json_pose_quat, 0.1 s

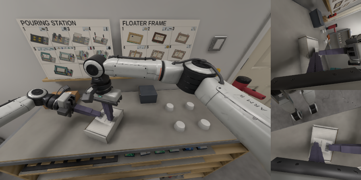R 454 46 927, 0 -1 -100, 50 87 -1, 0. L 485 107 927, -21 -88 -42, -22 -38 90, 0. Base. Head -12 35. Camera 156 -17 1291, 80 -16 -58, -20 -98 0
{"right": {"position": [0.454, 0.046, 0.927], "rotation": [0.000, -0.258, -0.966, 0.003], "gripper": 0.000}, "left": {"position": [0.485, 0.107, 0.927], "rotation": [0.537, 0.830, -0.150, -0.026], "gripper": 0.000}, "base": [0.000, 0.000, 0.000], "head": [-0.201, 0.619]}

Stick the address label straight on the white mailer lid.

{"right": {"position": [0.455, 0.046, 0.916], "rotation": [0.000, -0.258, -0.966, 0.002]}, "left": {"position": [0.485, 0.107, 0.926], "gripper": 0.012}, "head": [-0.200, 0.619]}
